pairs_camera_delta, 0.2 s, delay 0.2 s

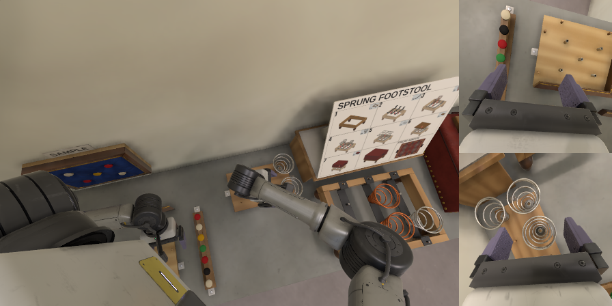R 143 126 718, 60 29 74, -3 94 -35, 94. L -198 298 671, 14 81 58, -97 23 -8, 94. Base. Camera 872, 0 -35 -94

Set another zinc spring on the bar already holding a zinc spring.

R: position x=+0 y=+4 z=+7 rotation rx=+0.0 ry=-0.5 rz=+0.2 | L: position x=+0 y=+0 z=+0 | base forward=+0 left=+0 turn_left=+0.0
